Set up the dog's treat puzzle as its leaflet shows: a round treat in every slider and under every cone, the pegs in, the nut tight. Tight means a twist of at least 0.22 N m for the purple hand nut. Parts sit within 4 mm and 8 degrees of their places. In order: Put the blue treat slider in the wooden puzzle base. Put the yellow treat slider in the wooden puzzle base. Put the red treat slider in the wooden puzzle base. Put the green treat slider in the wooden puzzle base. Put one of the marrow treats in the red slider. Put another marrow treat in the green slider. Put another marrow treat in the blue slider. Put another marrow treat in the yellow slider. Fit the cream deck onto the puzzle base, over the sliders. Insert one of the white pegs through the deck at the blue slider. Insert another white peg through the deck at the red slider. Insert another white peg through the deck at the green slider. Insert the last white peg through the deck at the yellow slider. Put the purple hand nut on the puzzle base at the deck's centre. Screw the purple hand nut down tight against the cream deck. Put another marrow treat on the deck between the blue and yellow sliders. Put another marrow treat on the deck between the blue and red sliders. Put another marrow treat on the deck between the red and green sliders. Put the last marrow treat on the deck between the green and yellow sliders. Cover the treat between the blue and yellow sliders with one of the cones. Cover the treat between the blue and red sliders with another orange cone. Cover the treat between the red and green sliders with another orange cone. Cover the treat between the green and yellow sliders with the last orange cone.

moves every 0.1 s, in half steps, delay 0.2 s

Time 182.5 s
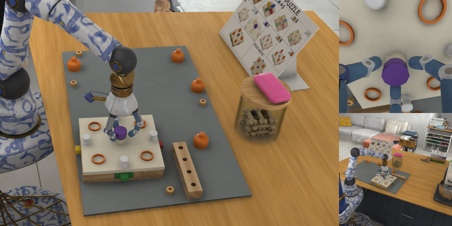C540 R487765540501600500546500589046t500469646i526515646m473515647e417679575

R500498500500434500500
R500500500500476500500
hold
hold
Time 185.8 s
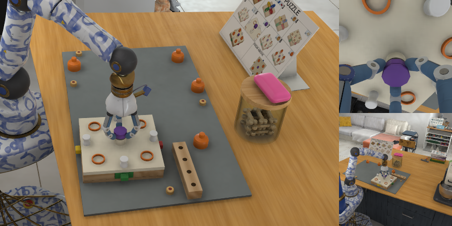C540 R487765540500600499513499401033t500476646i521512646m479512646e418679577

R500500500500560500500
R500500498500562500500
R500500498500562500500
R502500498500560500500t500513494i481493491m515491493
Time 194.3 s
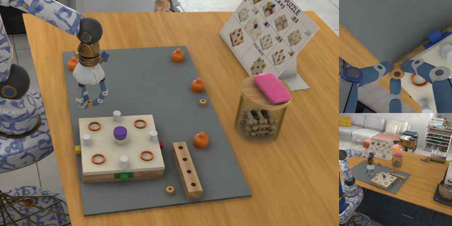C540 R462763567499600500556500417020t500485646i516510646m483509646e385678582

R512528469
R505524488
R500514498
hold
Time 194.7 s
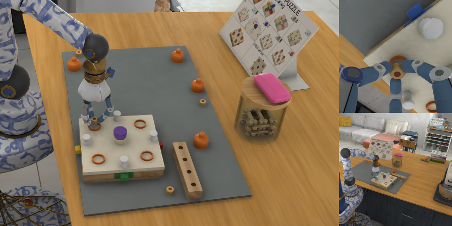C540 R466768555499600499556500417020t500485646i516510646m484510646e395677581

hold
R500500500
Ri497499499m502499499
R500502500t500501500i499500500m501500500
R502502500500498498500t500499500i501500500m499500500
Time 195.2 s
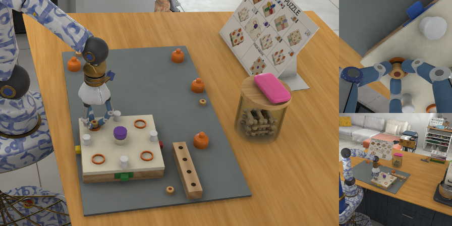C540 R466769555499600498556499417020t500485646i516510646m484510646e396677582

Rt500498500i501500500m499501500
Rt500498500i502501500m498501500
Rt500497500i503502500m498502500
Rt500493500i506504500m495503500
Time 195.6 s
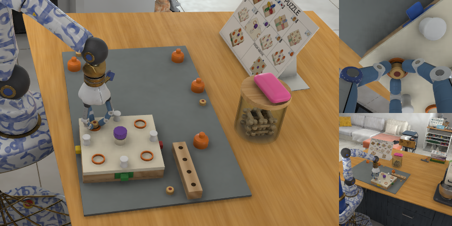C540 R467770555500600498557498418022t500484647i517510647m482510647e396677581

R498492502t500487500i510506500m491505500
R498482506t500488500
R494472524500496500500i505502500
R488468547500492500500m498501500
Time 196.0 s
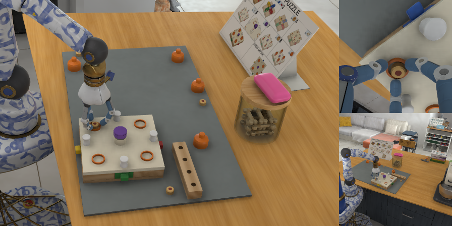C540 R467769555500600498557498418035t500476647i523513647m478513646e395677581

R482478575500488500500
R477492595502486500500
R474500606502484502500
R474500606502482502500
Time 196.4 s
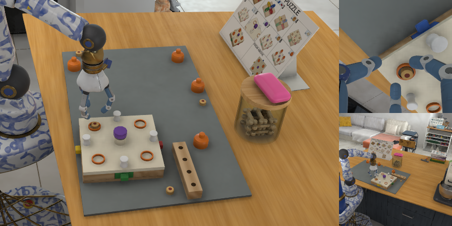C540 R464764564501600498561498421047t500469647i527515647m473516647e388677582

R474500608502478500500
R474500606502478500500
R474500606504476500500
R474500608504476502500
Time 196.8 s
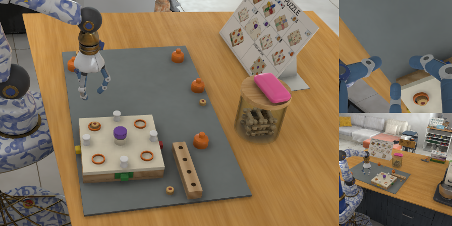C540 R459763587501600498571498430047t500468647i527515647m473516647e381678581

R474500608504476502500
R474502608504476502500
R474500606504476500500
R474500606504476500500
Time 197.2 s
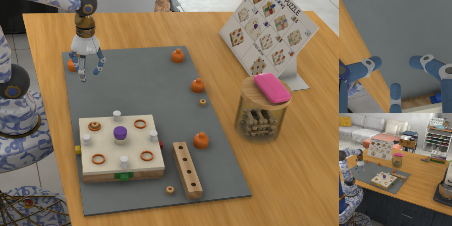C540 R454763610501600498582498443047t500468647i527515647m473516647e381678581

R474500608502476500500
R474502610502476502500
R474504608504478502500
R474508606504480500500
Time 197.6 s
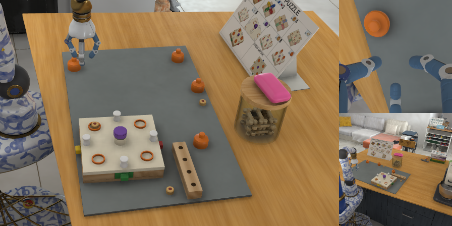C540 R448763633501600499591498458047t500468647i527515647m473516647e389677583

R476522598504482500500
R479536589504484500500
R485546565502488500500
R491550539502492500500
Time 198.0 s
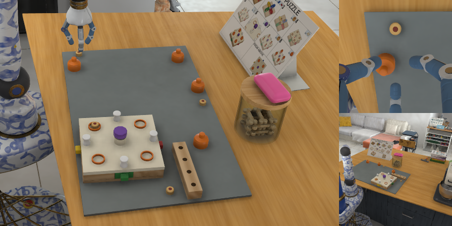C540 R443766656501600499596499472047t500468647i527515647m473516647e401677591

R495542518504494500500
R500528506
R500514502
hold
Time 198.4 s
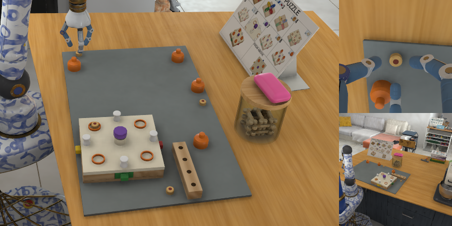C540 R441775665501600500598499479047t500468647i527515647m473516647e410678598

hold
hold
hold
hold
hold
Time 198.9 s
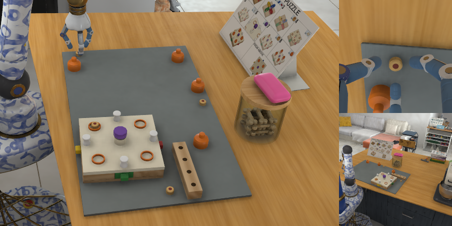C540 R441777666501600501598499479047t500468647i527515647m473516647e410678599

R502500498
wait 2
R500498500
R500500500t500503500i497499500m502499500
R500506500t500505500i496498500m504497500
R500514500498500502500t500505500i496498500
R500518500t500505500i496498500m504497500
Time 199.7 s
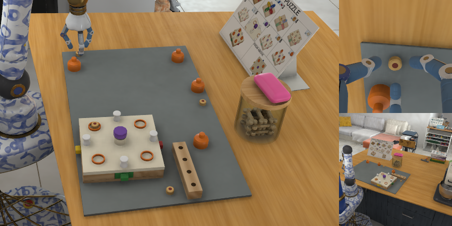C540 R441777665501600501598499479046t500469647i527515647m473516647e410678598

R500518500t500505500i496498500m504498500
R500514500t500505500i496498500m504498500
R500510500t500505500i496498500m504498500
Rt500505500i496498500m504498500
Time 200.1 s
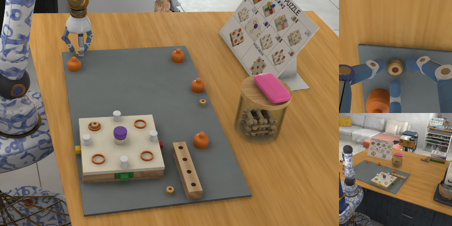C540 R441781666500600500598500479034t500476647i522513647m478512647e412679600

R500500500t500505500i496498500m504498500
Rt500505500i496497500m504498500
Rt500505500i496497500m504497500
Rt500501500i499499500m501500500
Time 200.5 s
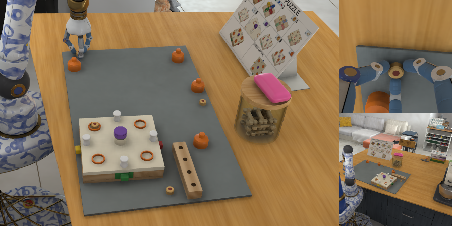C540 R441782666500600500598500479023t500482647i518510647m482510647e413679601

Rt500504498i495497497m505497497
Rt500507496i491495495m509495495
Rt500509495i488494494m511493494
R500496500t500507496i490495495m509495495
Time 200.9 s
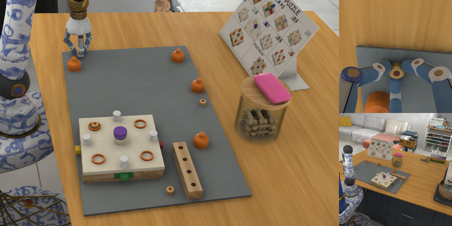C540 R441782666500600500598500479019t500484647i516509647m484509647e413679600

R500482498t500505497i493495496m507496496
R502464494t500504498i494496497m506497497
R511440481t500504499i495497498m505497498
R525426462t500503499i496498498m504498499
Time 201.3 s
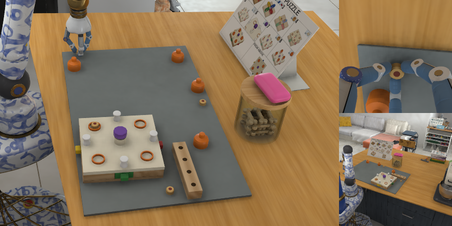C540 R441779665500600500598500479018t500485646i515509646m485509646e412679600

R537434437
R548452417
R555470408t500503499i497498499
R558484402m504498499
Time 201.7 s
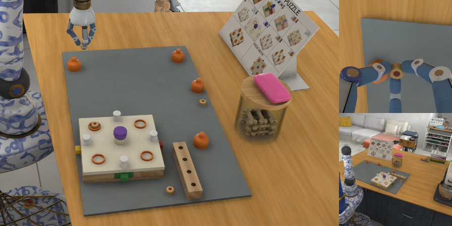C540 R447766655500600501598500479019t500484646i516509646m484509646e404677593

R558494400
R558500400m503498498
R560500398t500502499
R560500398
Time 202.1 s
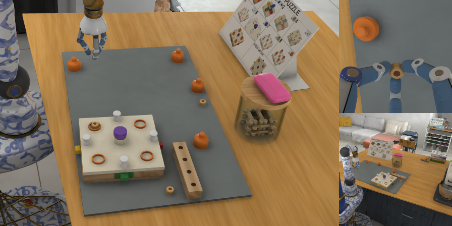C540 R459762634500600501598500479019t500484647i516510647m484509647e397676587

R560502398500500498500m503499499
R560502400
R560500398
R558500400
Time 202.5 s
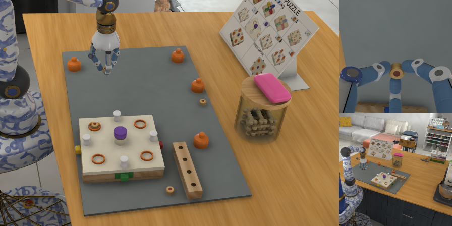C540 R471763613501600502598500479020t500484647i516509647m484509646e397676586

R558502398
R560502400
R560502398
R560502398
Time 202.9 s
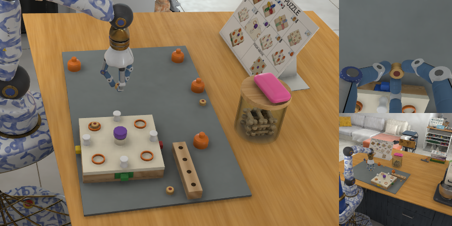C540 R483762591501600501598500479020t500484647i516509647m484509646e404677585

R558502402
R555504408
R544516425
R532528446
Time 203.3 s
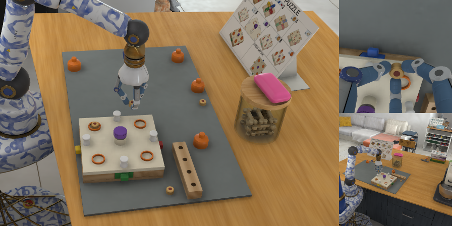C540 R495762570500600501598500479020t500484647i516509647m484509646e416678584

R516532469
R505526488
R500514498
hold
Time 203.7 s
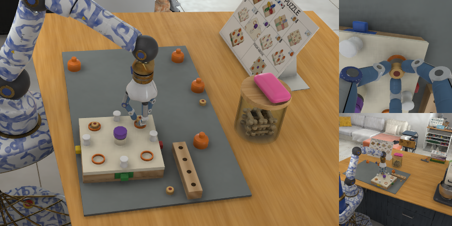C540 R501768560500600500598500479020t500484647i516509647m484509646e426681582

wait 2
R502502502t500501499i498499499m501499499
R502504502502500500500t500501500i499500500m501500500
Rt500499500i501501500m499501500
Rt500498500i502501500m498501500
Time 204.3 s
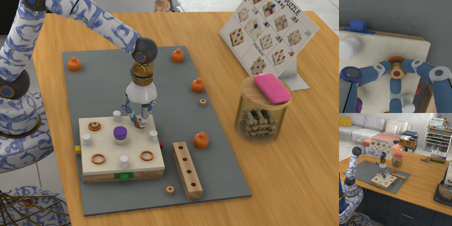C540 R501769560501600500598499479020t500484646i516509647m484509646e426681582

Rt500497500i502501500
R500498500t500497500i503501500m497502500
R500490500t500491500i507504500m493504500
R504480504t500488500i509505500m490506500
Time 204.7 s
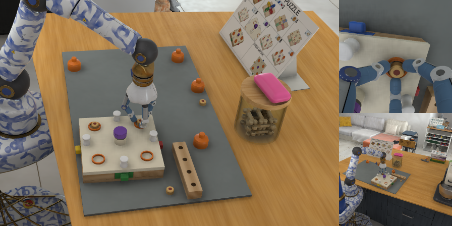C540 R501770560501600501598499479024t500482647i518511647m483510646e427681581

R521472518i507504500m493504500
R541472537
R564484555
R579494566500498500500
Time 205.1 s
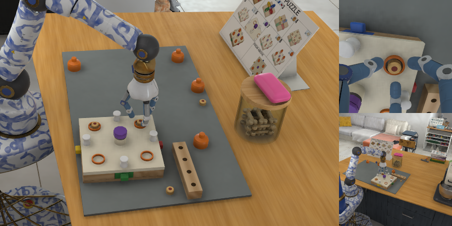C540 R503766562501600501598499479044t500470647i526515647m474515646e427681582

R585500573
R585502575498498500500
R585500573
R587502573500498498500
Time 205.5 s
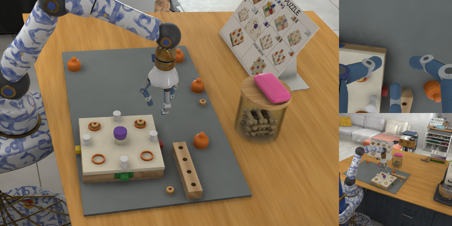C540 R518763575500600501598500480047t500469647i527516647m473516646e439687585

R585504573
R585508573500498498500
R581520568
R574534560500498498500
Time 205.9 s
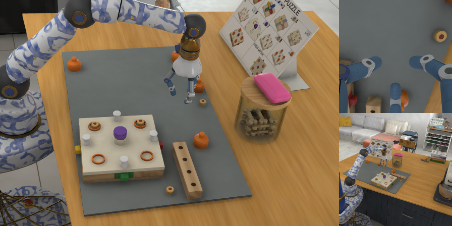C540 R537764591500600500598500481047t500469647i527516647m473516646e456699590

R553546544
R532552527
R515542513
R508530505
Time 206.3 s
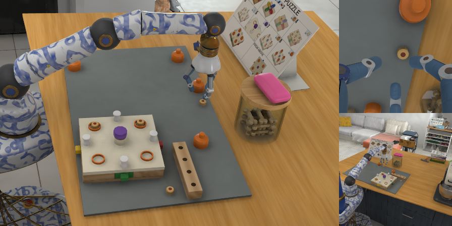C540 R551770604500600499598500482047t500469647i527516647m473516646e471719596

hold
R500504500
R500500500
hold
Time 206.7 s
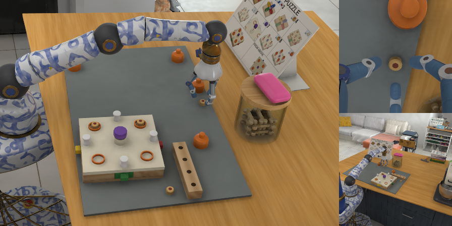C540 R554777605500600500598500482047t500469647i527516647m473516646e473722597

Rt500503500i497498500m502499500
R500506500t500505500i495497500m504498500
R500514500498498498500t500505500
R500518500t500505500i495497500m504498500
R498518502t500505500i495497500m504497500
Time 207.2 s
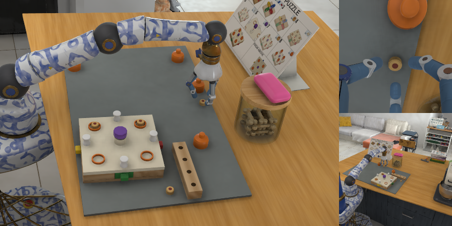C540 R554777605501600500598499483042t500471647i525514647m475515646e473722597

R500516500t500505500i495497500m504497500
R500508500t500505500i495497500m504497500
R500504500t500505500i495497500m504498500
Rt500505500i495497500m504498500
